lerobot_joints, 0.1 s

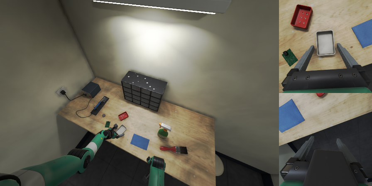R joints -34 42 13 0 -55 34, 335 24 102, 0 0 -100, 0 -100 0, 80. L joints 45 11 37 -141 27 -66, 295 395 26, 50 10 -86, 19 -98 0, 80. Torso joints 593. Base. Camera 248 58 943, 40 48 -78, 77 -64 0
{"right_j1.pos": -33.7, "right_j2.pos": 42.4, "right_j3.pos": 12.7, "right_j4.pos": 0.0, "right_j5.pos": -55.1, "right_j6.pos": 33.7, "right_grip.pos": 100, "left_j1.pos": 44.8, "left_j2.pos": 11.0, "left_j3.pos": 36.8, "left_j4.pos": -140.8, "left_j5.pos": 26.7, "left_j6.pos": -66.0, "left_grip.pos": 100, "t1.pos": 592.6, "forward.pos": 0.0, "left.pos": 0.0, "turn_left.pos": 0.0}

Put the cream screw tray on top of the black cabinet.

{"right_j1.pos": -33.7, "right_j2.pos": 42.4, "right_j3.pos": 12.8, "right_j4.pos": 0.0, "right_j5.pos": -55.2, "right_j6.pos": 33.7, "right_grip.pos": 100, "left_j1.pos": 44.6, "left_j2.pos": 14.7, "left_j3.pos": 28.5, "left_j4.pos": -135.9, "left_j5.pos": 23.3, "left_j6.pos": -71.6, "left_grip.pos": 100, "t1.pos": 592.6, "forward.pos": -0.1, "left.pos": -0.2, "turn_left.pos": 0.0}
